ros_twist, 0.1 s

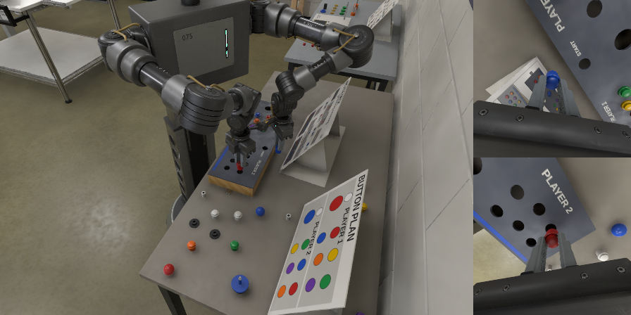R 330 3 115, 0 0 -100, 98 18 0, 20. L 342 181 116, 0 0 -100, -97 25 0, 20. Base. Camera 975 -429 907, -60 38 -70, 55 84 -1

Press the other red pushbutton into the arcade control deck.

right_twist: {linear: {x: -0.006, y: 0.005, z: -0.007}, angular: {x: 0.00, y: 0.00, z: 0.00}}
right_gripper: {position: 0.000}
left_twist: {linear: {x: 0.000, y: 0.000, z: 0.000}, angular: {x: 0.00, y: 0.00, z: 0.00}}
left_gripper: {position: 0.000}
cmd_vel: {linear: {x: 0.000, y: 0.000}, angular: {z: 0.00}}
